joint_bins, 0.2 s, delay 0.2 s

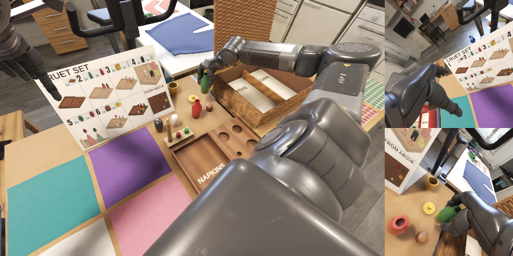R joints 24 88 -36 93 73 -40 23, 446 -560 122, 0 -1 -100, 98 -19 0, 34, tips 16 22 124, 24 72 125, 6 70 125, -10 43 56, -22 42 51. L joints 87 1 -57 83 41 -108 61, 532 -53 344, -1 0 -100, -100 0 1, 96, tips 15 12 123, 21 -106 124, 4 -106 125, -13 -107 122, -28 -104 102. Torso joints 288. Base. Head -46 52. Camera 66 -58 610, 40 -44 -80, -72 -70 3

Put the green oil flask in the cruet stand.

127 155 101 148 141 163 122 51 128 128 128 128 128 128 128 128 128 128 128 128 128 128 128 128 128 128 128 128 128 128 255 128 128 128 128 128 128 128 128 128 128 128 128 128 128 128 128 128 128 128 128 128
